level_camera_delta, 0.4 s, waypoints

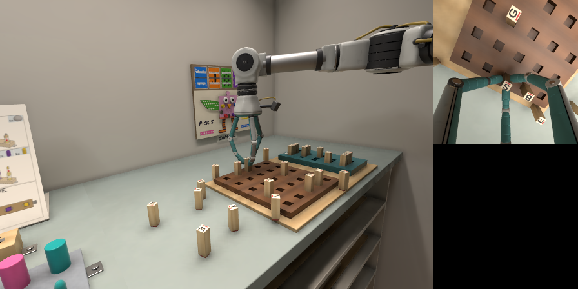R 90 203 623, 0 100 0, -78 0 -62, 17, tips 0 -14 199, 13 8 200, -14 8 199. Base. Camera 258, -1 23 97, 100 5 0

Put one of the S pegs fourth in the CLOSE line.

R501483500500500500483t500503499i494496498m506497498 B499500500
